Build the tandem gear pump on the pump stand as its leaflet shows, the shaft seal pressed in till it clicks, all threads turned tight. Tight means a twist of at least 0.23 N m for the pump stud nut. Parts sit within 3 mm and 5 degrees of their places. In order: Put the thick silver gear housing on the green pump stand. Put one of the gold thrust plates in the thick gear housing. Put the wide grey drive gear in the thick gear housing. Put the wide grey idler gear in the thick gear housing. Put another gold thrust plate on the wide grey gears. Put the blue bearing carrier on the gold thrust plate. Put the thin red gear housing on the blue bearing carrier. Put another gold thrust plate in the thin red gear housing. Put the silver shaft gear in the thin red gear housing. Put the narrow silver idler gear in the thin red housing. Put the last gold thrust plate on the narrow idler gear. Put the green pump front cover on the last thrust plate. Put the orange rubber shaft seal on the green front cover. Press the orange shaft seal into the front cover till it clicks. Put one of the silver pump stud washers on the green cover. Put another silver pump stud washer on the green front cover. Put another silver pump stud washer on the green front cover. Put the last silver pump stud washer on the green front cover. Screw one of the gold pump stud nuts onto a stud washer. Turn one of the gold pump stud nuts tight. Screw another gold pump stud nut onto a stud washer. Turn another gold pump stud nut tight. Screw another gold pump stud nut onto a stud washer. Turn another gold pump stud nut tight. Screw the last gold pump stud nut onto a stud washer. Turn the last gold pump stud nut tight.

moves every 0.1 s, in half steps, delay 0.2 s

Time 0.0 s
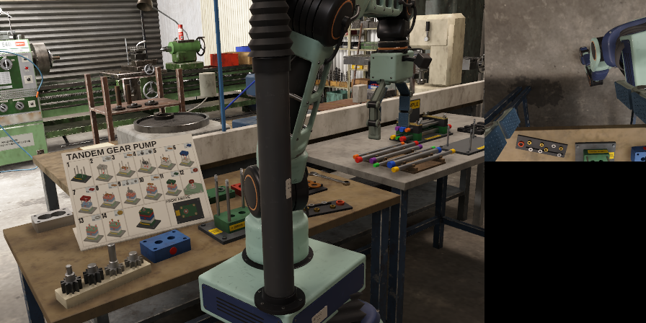C516 R581563519500600500433500426138e529495448

hold
R500496500
R500482500e500482500
R500466500e500464500
R500454500e500456500
R500448500e500458500
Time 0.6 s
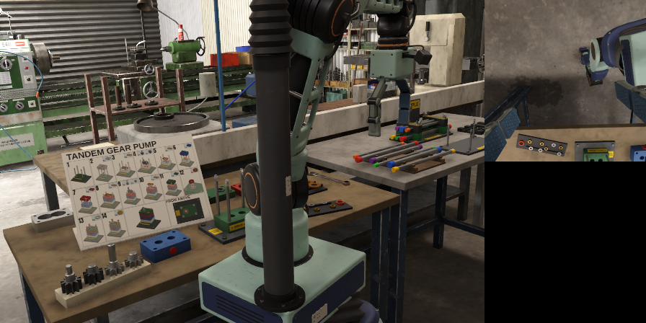C516 R581560519500600500433500426138e529494448

R500452500e500458500
R500458500e500458500
R500460500e500460500
R500460500e500458500
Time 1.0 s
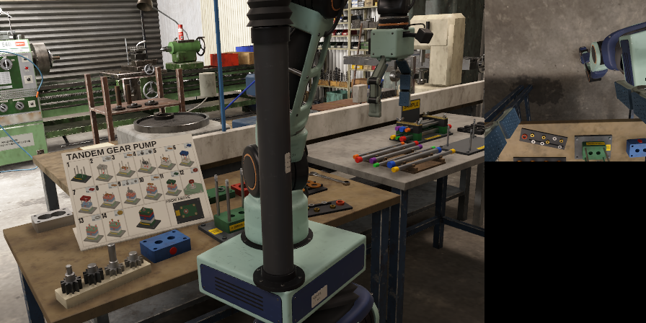C516 R581550519500600500433500426138e529484448

R500464500e500458500
R500474500e500460500
hold
hold
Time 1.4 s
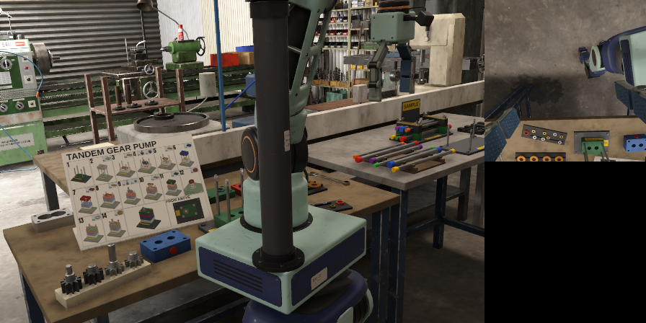C516 R581541519500600500433500426138e529475448

hold
hold
R500498500
E500501
E503507
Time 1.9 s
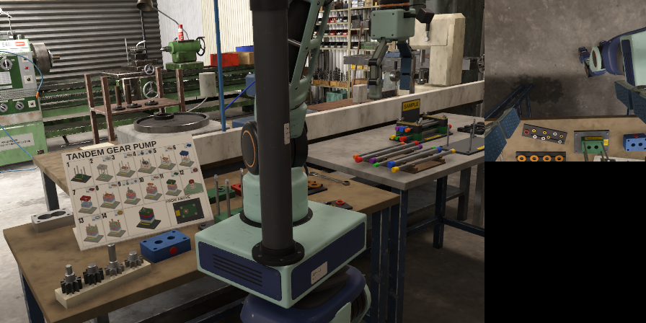C516 R581541519500600500433500426138e529473448

E507514
E508515
hold
hold
hold
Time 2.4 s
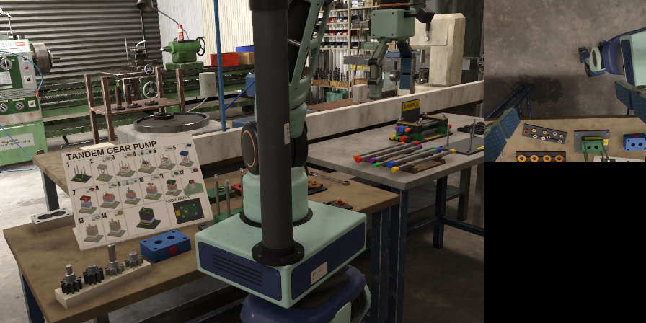C516 R581541519500600500433500426138e529473448

hold
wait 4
R496498506500502500500
R491498515500506498500
R486496527500508498500e501496510
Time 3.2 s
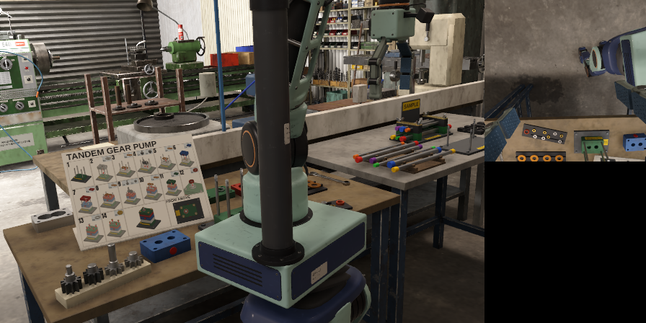C516 R581541520500600500433500426138e529473448

R479496536502512498500e503496514
R473496544502516498500e499494518
R464496551502518496500e498492522
R455496562504520496500e496492526
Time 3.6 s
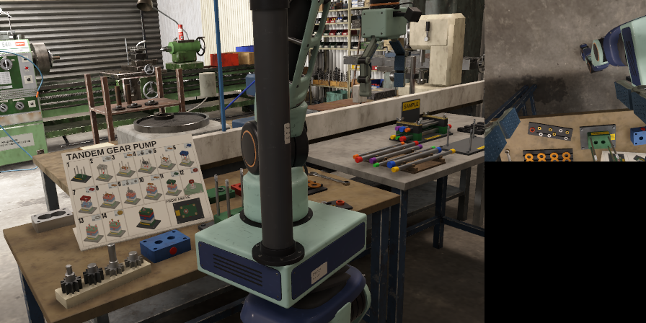C516 R577540526501600501427502431138e529472450

R447496566504524498500e494492529
R437498569504528498500e493492533
R426500574506530498500e491490535
R417502573506530498500e489490535
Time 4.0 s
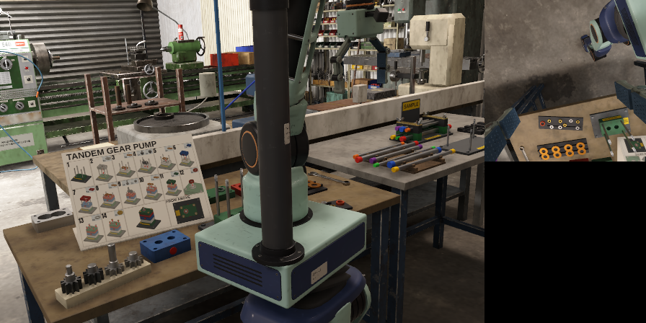C516 R567539539504600502417505445138e528470456

R407504571506532500500e487492535
R397508568508534499500e485492537
R387512563508534501500e481492536
R380516556508534503500e479494538
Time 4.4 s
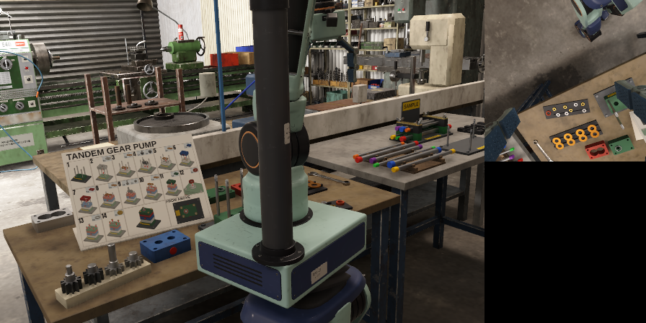C516 R548540555507600504406508467138e525468465

R373520548506536506500e477496536
R367522541506538506500
R362526529504538506500
R365528517505536508500
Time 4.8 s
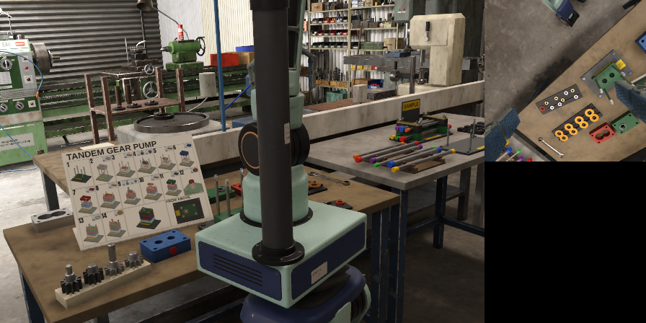C516 R521544567508600506400508494138e520466474

R362532507503536508500
R367534496503536508500
R371534486501536508500
R378534477501534508500
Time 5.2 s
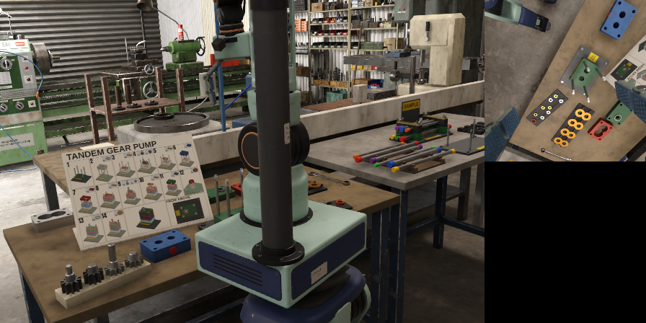C516 R491550570506600506403504522138e513466482

R387534471499532508500
R397534466499530508500
R409530463496528506500
R419528462496524504500
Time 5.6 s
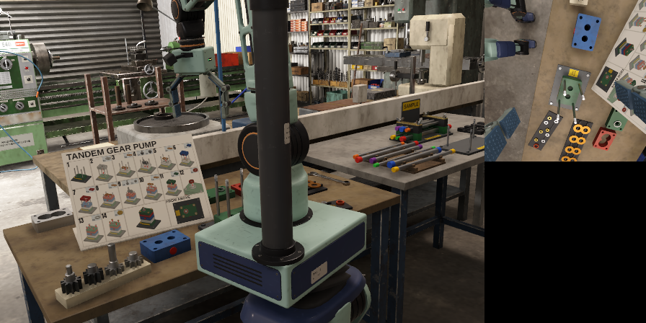C516 R465558565503600505411501546138e505466487

R429526465496522504500
R441524466496520504500
R451518470496516504500
R462514473498512502500
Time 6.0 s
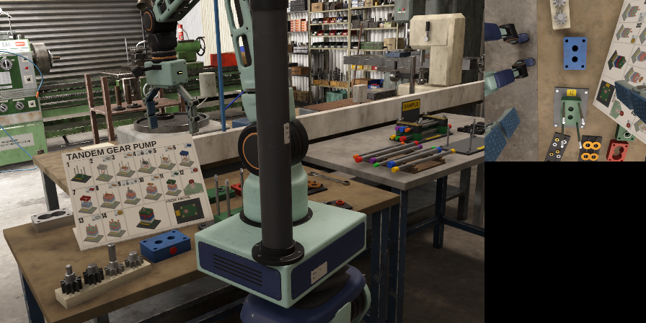C516 R448564557502600502421500562138e499467490

R475510482498508502500
R485508487498506502500
R494504494
hold
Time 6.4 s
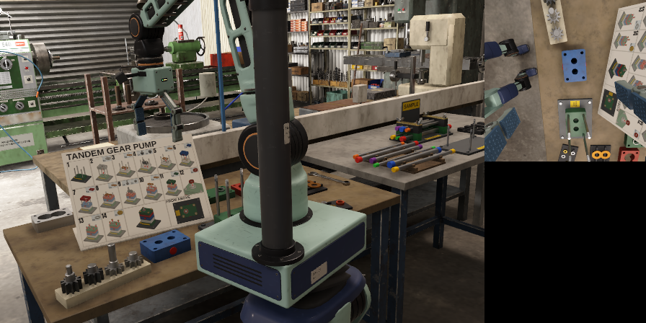C516 R441567552500600500427500568138e496468490

hold
hold
E502504
E516524
E537555
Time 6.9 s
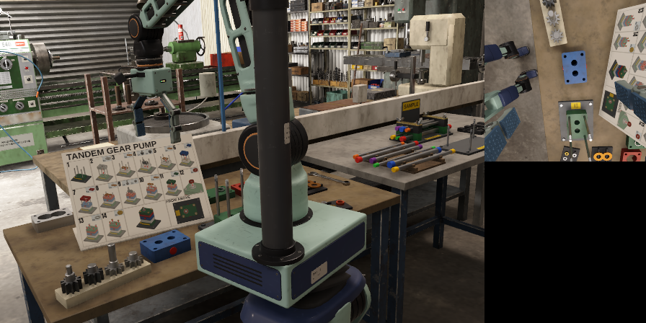C516 R440567551500600500428500569138e496468490

E561589
E577612
E581618
E573606
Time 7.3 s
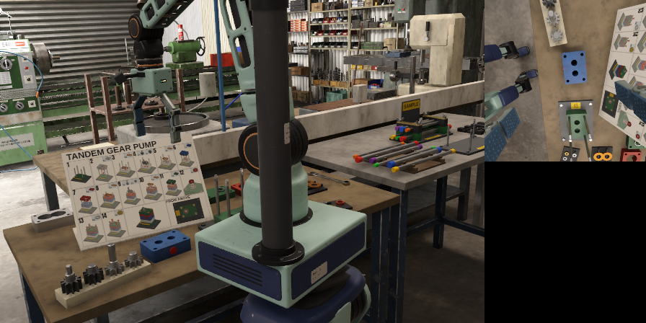C516 R440567551500600500428500569138e496468490

E552576
hold
hold
hold
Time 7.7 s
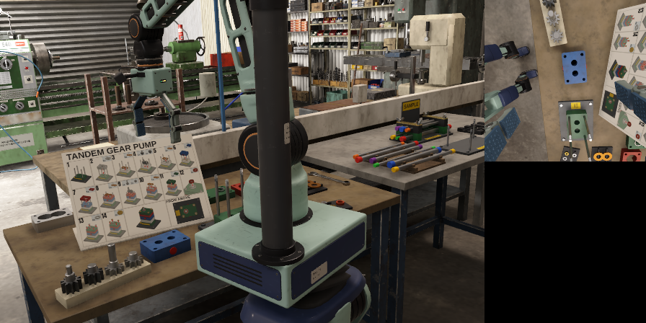C516 R440567551500600500428500569138e496468490

hold
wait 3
B503501498
B512504492
B524509485
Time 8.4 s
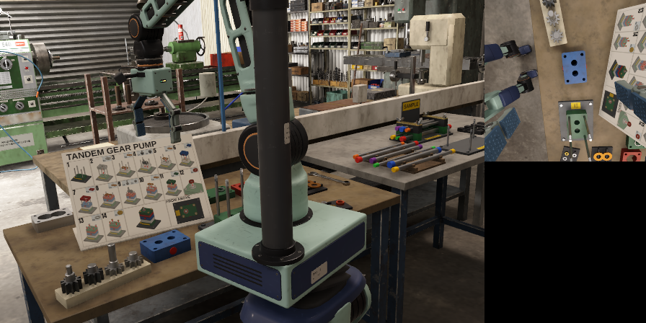C516 R440567551500600500428500569138e496468490

B537514477
B547517471
B554519466
B557520464
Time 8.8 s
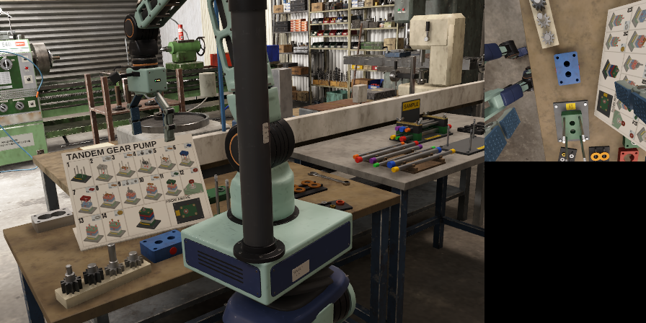C516 R435567558499600500431500572138e488468495

B557519464
B554518466
B549517469
B540515475
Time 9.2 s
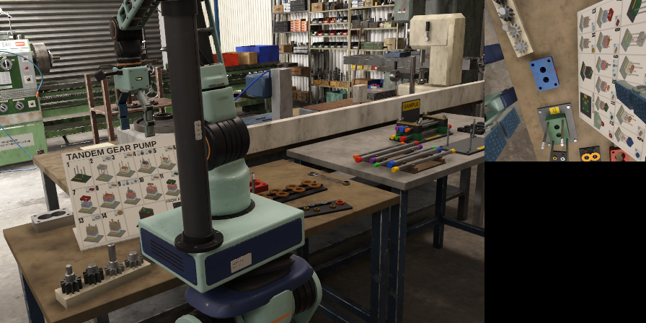C516 R420567577500600500439500579138e467468508

B528510482
B515505490
hold
hold
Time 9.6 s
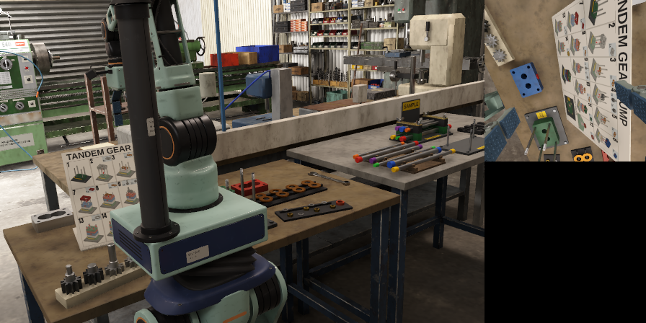C516 R411567592500600500445500584138e452468520

hold
hold
hold
hold
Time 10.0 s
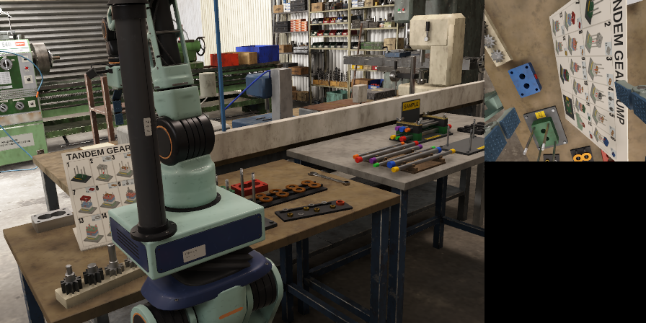C516 R411567593500600500445500584138e451468521

hold
R487502504500500500468
R472502507
R447504513
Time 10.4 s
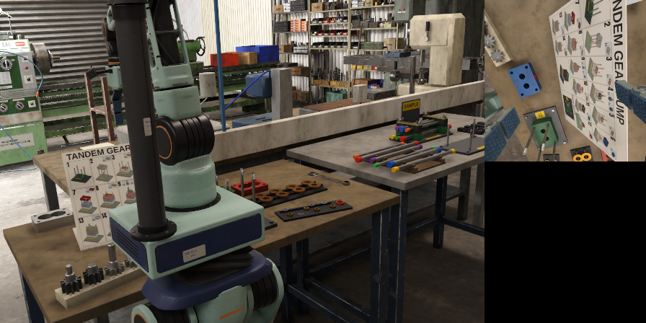C516 R411567593500600500446500584138e451468521

R422506519
R400508523
R390510525
R386510527
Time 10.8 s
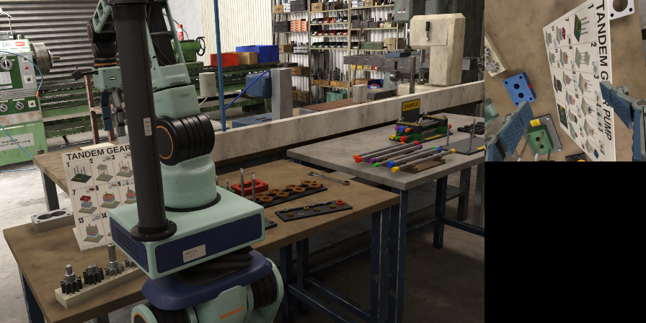C516 R397568597500600500446500584106e445470526

R383510528
R385510529
R385510529
R385516529
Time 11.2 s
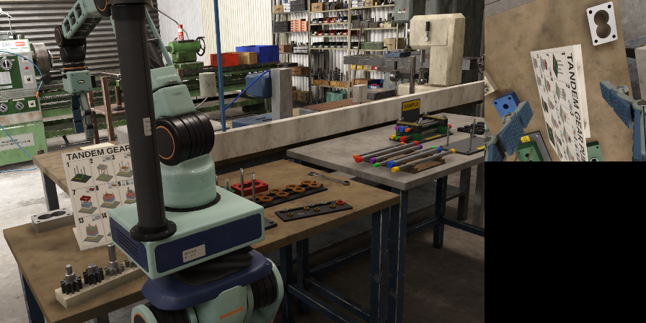C516 R373570603501600499446501584106e429478536

R387524531
R397544531
R409564533
R433586533
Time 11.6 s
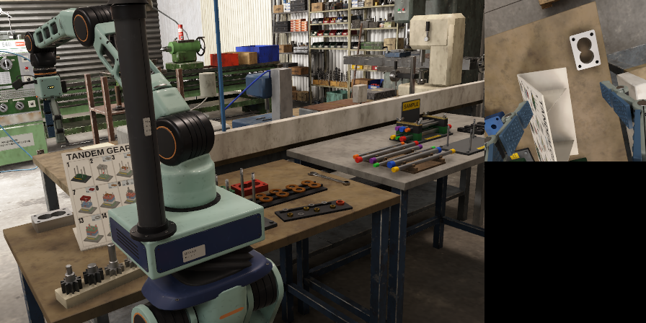C516 R348574609501600499446501584106e413494547

R452600532
R468612531
R481614529
R490618523
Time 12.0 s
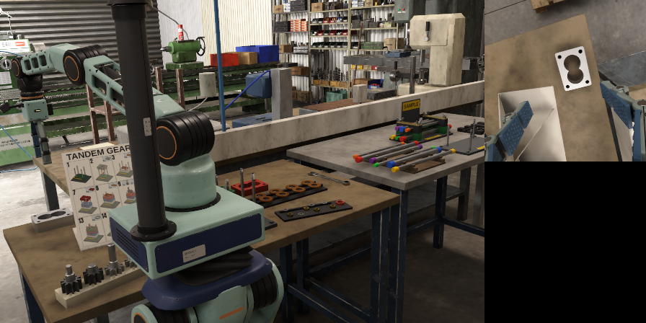C516 R334593615501600499445501584106e400518556

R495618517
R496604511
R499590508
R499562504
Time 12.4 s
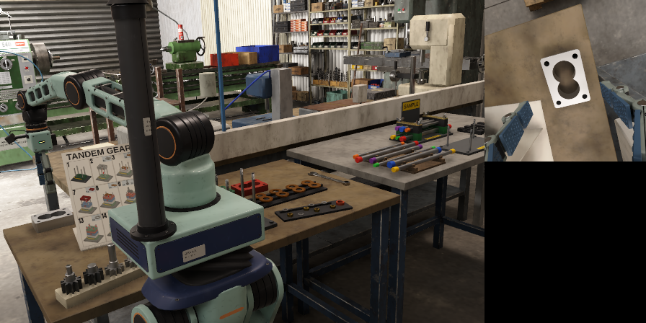C516 R332619619500600499446501584106e396533561

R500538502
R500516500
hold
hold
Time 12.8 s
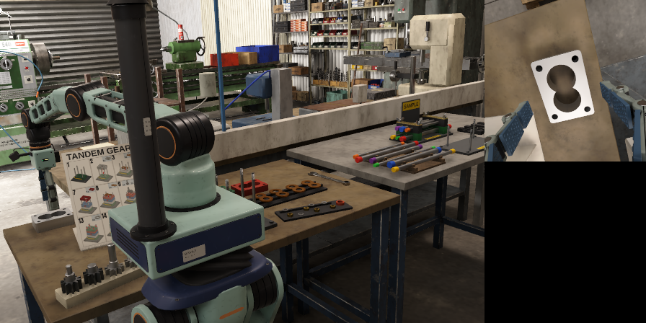C516 R332631620500600500446500584106e395541562

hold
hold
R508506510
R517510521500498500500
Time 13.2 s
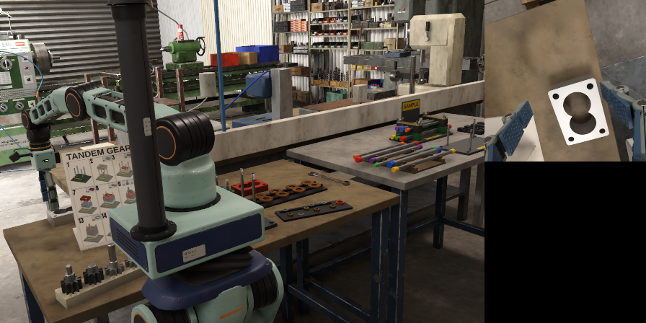C516 R332631620500600500446500584106e395541562

R530520538500496500500
R539528545500496500500
R533540534500496500500
R517544519
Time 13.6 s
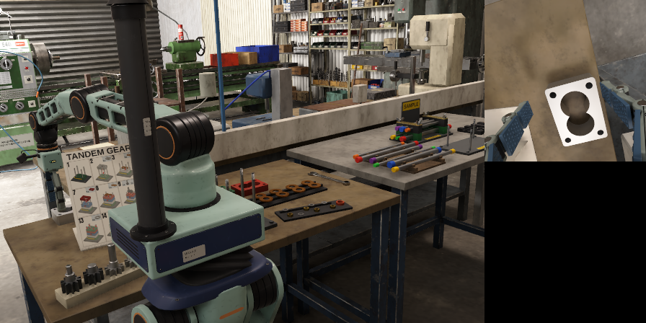C516 R337634626500600500444500583106e397543565

R507542507
R501532504
R500516502
hold
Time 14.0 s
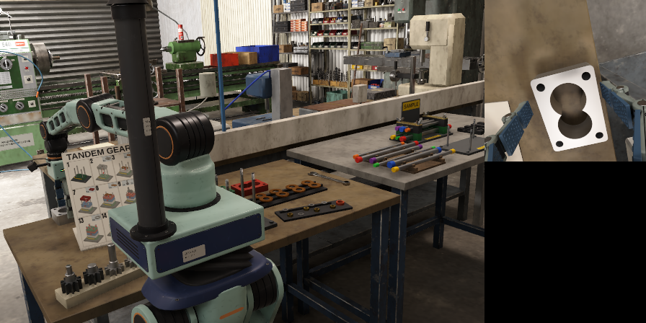C516 R341643630500600500443500582106e399550568

R500500500
hold
R500498500
R500486500
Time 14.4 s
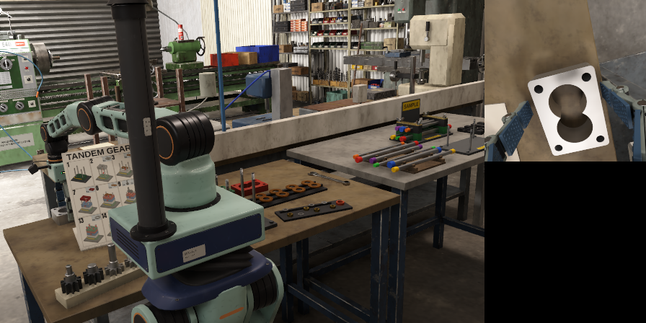C516 R341644630500600500443500582106e399552568

R500472500
R500450500
R500436500
R500444500
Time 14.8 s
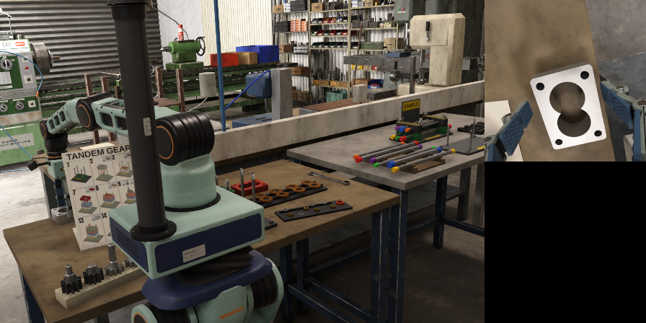C516 R341640630500600500443500582106e399549568

R500464500
R500484500
hold
hold
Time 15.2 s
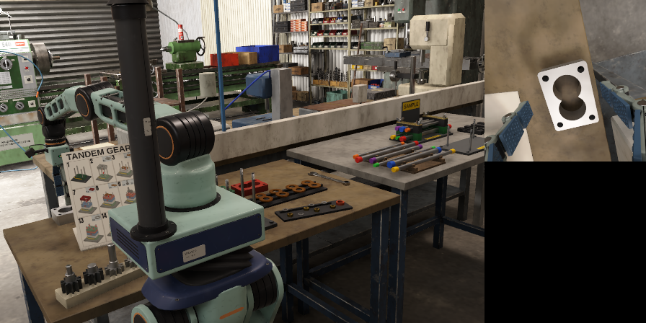C516 R341630630500600500443500582106e400542567

hold
R502510500497500506497
R504520503492500511500
R504532503486500520500
